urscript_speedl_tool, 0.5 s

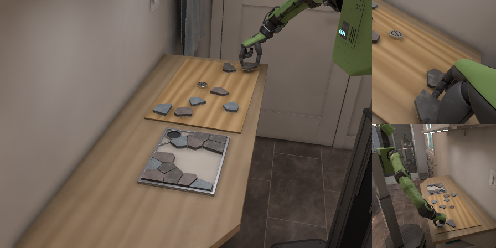R 279 693 1608, -3 98 -21, -99 0 13, 25, tips 15 18 124, 15 72 125, 6 44 65, -10 42 58. Base. Camera 732, 0 53 85, 100 -1 0

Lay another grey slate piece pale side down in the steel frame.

speedl(in_tool([0.017, 0.000, -0.077, 0.00, 0.00, 0.00]), a=5)
rq_move(228)
set_thumb([0.000, 0.000, 0.000])
set_index([0.000, 0.000, 0.000])
set_middle([0.000, 0.002, -0.003])
set_ring([0.000, 0.001, -0.003])
set_base([0.000, 0.000, 0.000])
